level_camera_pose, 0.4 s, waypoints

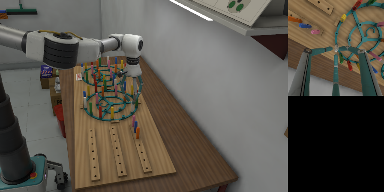R -11 665 990, 4 100 -1, -25 2 97, 27, tips 0 -21 200, 17 9 200, -17 9 200. Base. Camera 769, 4 54 84, 100 -7 0
R497666497504600499475502597027t500500500i500500500m500500500 B500500500

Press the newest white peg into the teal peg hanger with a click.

R497665498503600499475502597026t500502501i499500501m502499500
